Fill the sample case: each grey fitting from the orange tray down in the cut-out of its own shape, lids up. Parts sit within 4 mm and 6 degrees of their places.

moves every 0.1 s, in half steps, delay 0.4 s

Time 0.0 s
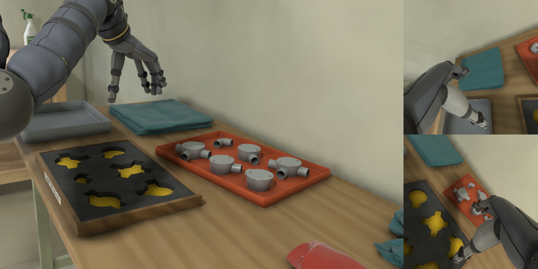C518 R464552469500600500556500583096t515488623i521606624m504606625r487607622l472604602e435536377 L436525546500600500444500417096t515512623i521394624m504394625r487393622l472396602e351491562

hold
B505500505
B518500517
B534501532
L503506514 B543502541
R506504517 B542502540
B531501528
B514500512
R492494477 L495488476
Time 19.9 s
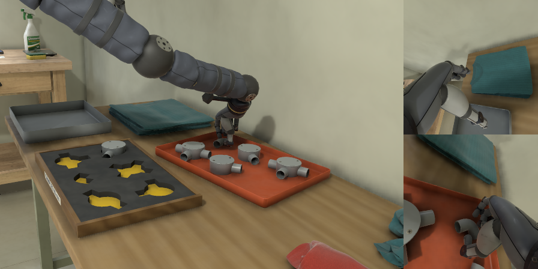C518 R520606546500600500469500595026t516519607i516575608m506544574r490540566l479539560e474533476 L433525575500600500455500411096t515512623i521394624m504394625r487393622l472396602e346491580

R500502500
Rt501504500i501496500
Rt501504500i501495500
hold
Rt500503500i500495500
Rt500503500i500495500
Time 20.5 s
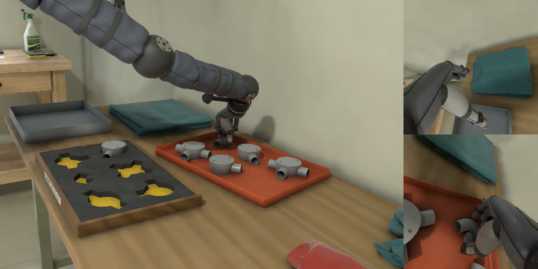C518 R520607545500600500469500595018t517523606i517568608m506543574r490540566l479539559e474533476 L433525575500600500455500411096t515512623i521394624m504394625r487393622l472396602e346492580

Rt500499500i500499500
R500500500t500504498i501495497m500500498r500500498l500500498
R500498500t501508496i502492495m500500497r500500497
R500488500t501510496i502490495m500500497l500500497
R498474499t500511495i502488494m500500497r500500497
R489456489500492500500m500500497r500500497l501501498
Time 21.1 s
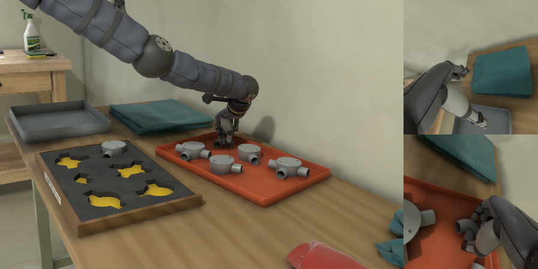C518 R520607545500600500469500595012t517526607i518563608m506544574r490540566l479539560e474533476 L433525575500600500455500411096t515512623i521394624m504394625r487393622l472396602e346491580

R475446477500480500500m500500497r500500497l501501498
R454454458500468500500m500500497r500500497l501501498
R439470443499462502500m500500497r500500497l500500498
R431482435499458502500
R429486435499458502500m500500497r500501498l500500498e505492424
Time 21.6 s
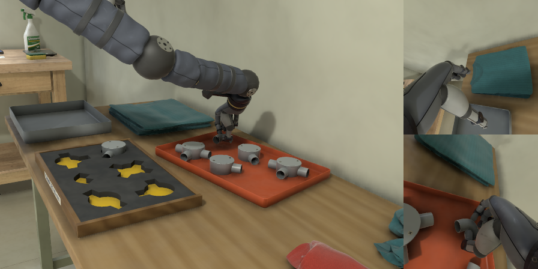C518 R520602545500600500468500595011t518528607i518564608m506544570r490540562l479540556e475533471 L433526575500600500455500411096t515512623i521394624m504394625r487393622l472396602e346492580

R427490434499458502500e505486429
R427492434499458502500
R427494436500458500500m500501498r499501499l500501499 L500498500
R427496434500456500500
R429496435499456502500
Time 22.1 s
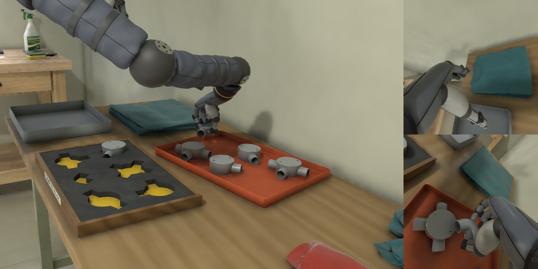C518 R502593529501600500435500576011t518528607i518564608m506544565r490540558l479540553e478532447 L433526575500600500455500411096t515512623i521394624m504394625r487393622l472396602e346492580

R429498435499458502500r500501499l500501499
R429500435499458502500
R429500435499458502500
R429500435499458502500
R427500434499458502500
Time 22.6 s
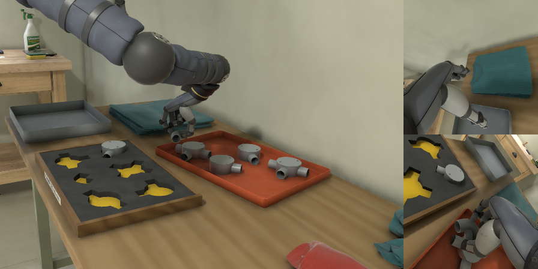C518 R485592513501600500412501548012t518528607i518564608m506545563r490541557l478541552e478527434 L433525575500600500455500411096t515512623i521394624m504394625r487393622l472396602e346492580

R429502437499458502500
R429504437499458502500
R429504435500458500500
R429504435500458500500
R429504435499458502500
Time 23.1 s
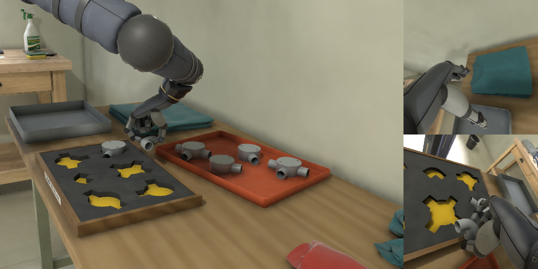C518 R466592495501600500401500511012t518528607i518564608m506545563r490542556l478542551e478519423 L433525575500600500455500411096t515512623i521394624m504394625r487393622l472396602e346492580

R429506437497460501500
R433508441498462499500
R443508449500466500500
R461508463499476502500
R477508478499486502500
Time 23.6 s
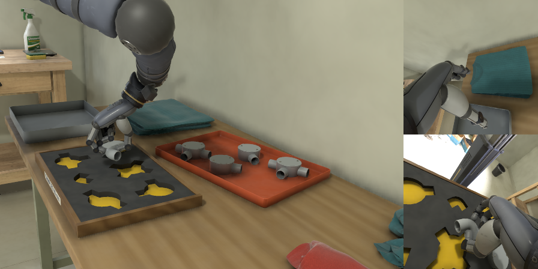C518 R445593476500600500405500469012t518528607i518564608m506545563r490542556l478542551e478511418 L433525575500600500455500411096t515512623i521394624m504394625r487393622l472396602e346492580

R489506491
R496502499500498500500
hold
hold
R496510499500496500500
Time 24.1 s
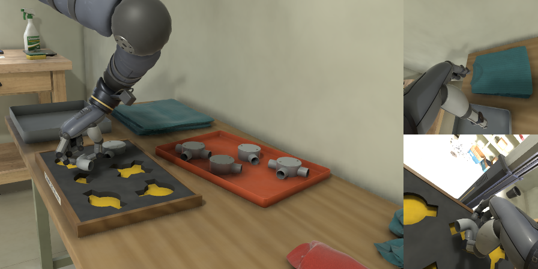C518 R434595466500600500414500448012t518528607i518564608m506545563r490542556l478542551e477513417 L433525575500600500455500411096t515512623i521394624m504394625r487393622l472396602e346492580

R494520500500492500500
R496524500500494500500
R500522500
R500520500t498507496i502491496r500501499
R500518500t498504497i501493498
